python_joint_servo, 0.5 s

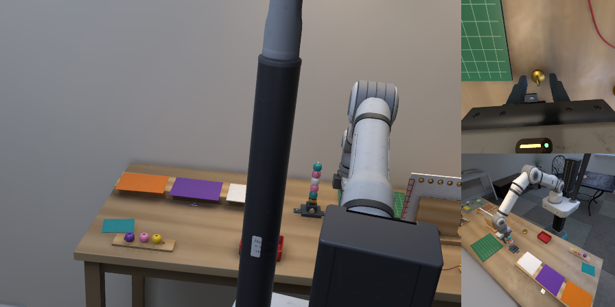R joints -4 59 70 0 51 -97, 732 45 828, 0 0 -100, -98 -19 0, 39. Torso joints 509. Camera -706 45 1588, 89 22 -40, 27 -96 7
arm.servo_j([-0.066, 1.024, 1.229, 0.000, 0.884, -1.693])
arm.gripper.move(0.039)
torso.move(0.509)

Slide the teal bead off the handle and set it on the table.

arm.servo_j([-0.082, 0.867, 1.199, -0.001, 1.072, -1.677])
